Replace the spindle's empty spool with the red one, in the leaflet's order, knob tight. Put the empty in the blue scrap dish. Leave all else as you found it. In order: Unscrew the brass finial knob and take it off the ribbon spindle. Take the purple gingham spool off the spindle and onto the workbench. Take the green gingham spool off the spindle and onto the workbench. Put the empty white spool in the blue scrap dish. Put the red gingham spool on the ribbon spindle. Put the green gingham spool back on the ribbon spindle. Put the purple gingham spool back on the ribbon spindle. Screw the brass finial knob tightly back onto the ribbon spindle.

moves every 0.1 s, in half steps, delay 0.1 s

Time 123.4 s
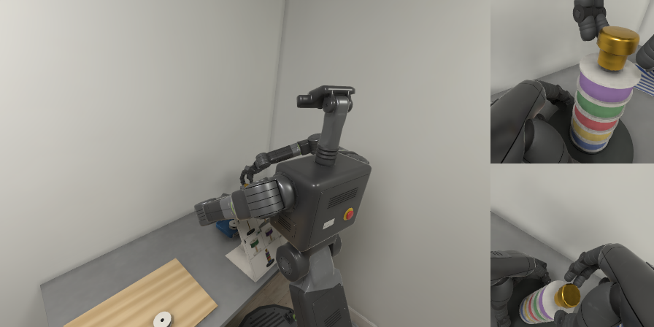C525 R513673540501600500423501564039t516520625i523574626m506574625r490540566l479539559e605596527 L507706538559574533542507409087t515503625i523401626m507401625r490460566l478461559e473642430

R498496504500442503500t499509500i500492500m500492500e512476503 Lt493494500
R498496504500472503500t500512500i500488500m500488500
Rt500503499i500498499m500498499
R500498500500504500500t501507498i500498499m500498498r500500498l500500499 Lt494494500
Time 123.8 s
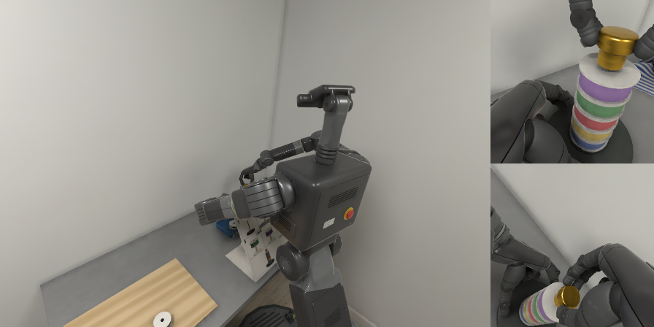C525 R513672540500600500409500541026t515526625i524566626m506567626r490540566l479539559e607592527 L507706538559574533542507409087t515504625i523401626m507401625r490460566l478461559e473642430

R502500499500534500500t501514495i499496498m500495497r500500497l500500497e494518499
R500498500500566500500t501517495i499493498m499493497
R500498500500592500500m499492498r500500497l501501497
R498498501500604500500i499493498m499491497r500500497e444524492
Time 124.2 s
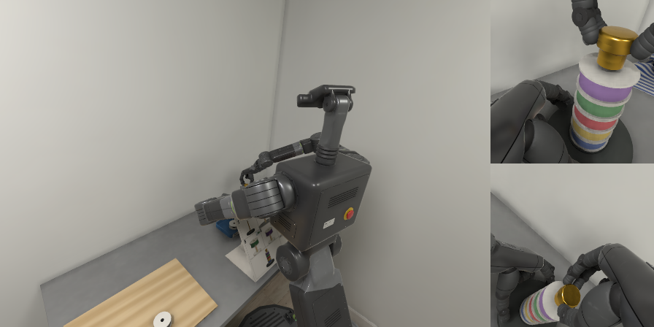C525 R513673540500600499429501570024t515528624i524566625m506568625r490540563l479539556e605596527 L508706538559574533542507409087t515503624i523401626m507401625r490460566l478461559e473642430

R498498501502610499500t501513497m500492498l501501498
R500498500502612499500t501515496r500500497l500500498e413518480
R502498499502614499500l500500498 Lt494494501
R502498499500612500500r500501497l500500498e406522468
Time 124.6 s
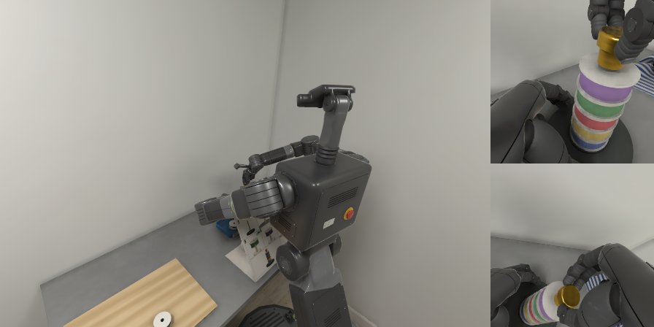C525 R512673540500600500495500600024t515528624i524566625m506568625r490540559l479540554e589600523 L507706538559574533542507409087t515503625i523401626m507401625r490460566l478461559e473642430

R502498499500612500500l500501498
R503498498502612499500
R503498498500612497500m500492497r500501498l500501499e412528449
R503498498499610498500 Lt494494500
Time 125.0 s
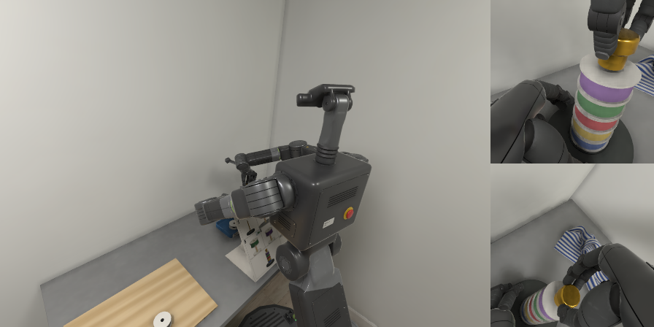C525 R512673541500600500565500576024t515528624i524566625m506568625r490541557l478541552e572606515 L507706538559574533542507409087t515504625i523401626m507401625r490460566l478461559e473642430

R502498496500588500500t500508498i499497499m500496498r500501500
R504498495500548500500t499500500i499500500m499500500r500499501
R503498498500490500500t500499500i500501500m500501500 Lt494495500
R503498498500438500500t500498500i500501500m500501500
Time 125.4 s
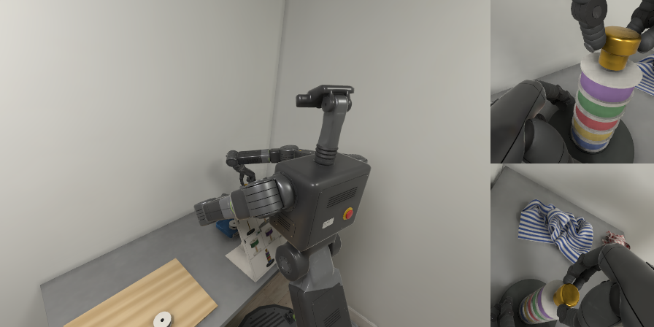C525 R513673540500600500585500553027t515527624i524569625m506569625r490541557l478541551e565608509 L507706538559574533542507409087t516503625i523401626m507401625r490460566l478461559e473642430

R503498500500402500500t500497500i500501500m500502500e573476550
R503498500500390500500t500497500i500501500m500503500 Lt494496500
R501498502500388500500t500495500i500504500m500504500r500500503l500500502e583464548
R502500499500390500500t500495500l500499503
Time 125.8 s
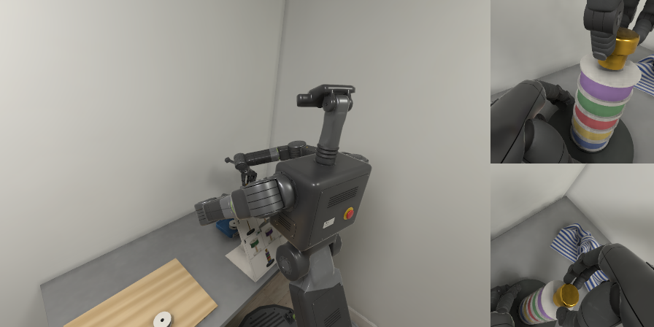C525 R513673541500600500528499596034t515523624i524572625m506573625r490540559l478541553e579603519 L507706538559574533542507409087t516504624i523401626m507401625r490460566l478461559e473642430

R502498499498390501500
R502496499498390501500r499501504l501497504e593474530
R503496500498390501500l501498503
R502498499500388500500r500500503l501499503e580478517
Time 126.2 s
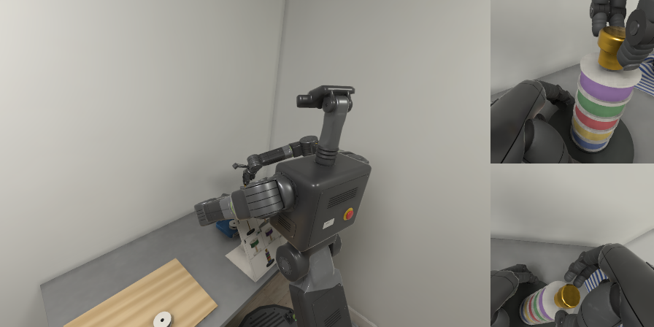C525 R513673540501600500457501590038t515520624i524574625m506574625r490541563l479539557e596598525 L507706538559574533542507409087t516503624i523401626m507401625r490460566l478461559e473642430

R502498499501394502500r500500502
R500496500500402503500r500500502l500500502e550472507 Lt494495501
R501498502498416501500t500502500i500499500m500498500r500499502
R500494503500442503500t500507500i500493500m500493500e509474498
